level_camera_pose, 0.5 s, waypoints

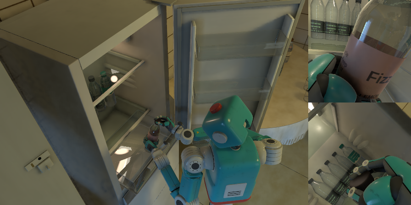R -49 876 796, -96 -27 -6, -8 5 100, 10, tips 9 20 80, 16 36 81, 4 44 83, -7 30 39, -13 26 34. L -77 1007 794, 17 37 91, 92 28 -29, 47, tips 8 -2 82, 13 -61 84, 1 -57 84, -9 -60 81, -19 -61 71. Camera 2143, -5 69 72, 100 7 0
R488719449404473494492505600010t500500500i500500500m500500500r500500500l500500500 L481752449517537591592528471047t500500500i500500500m500500500r500500500l500500500

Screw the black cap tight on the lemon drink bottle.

R488719449404472494492505600031t500487501i501516502m499513500r500499502l500499501 L481752449518537591592528471032t506453484i500515501m502517496r501510500l501505501
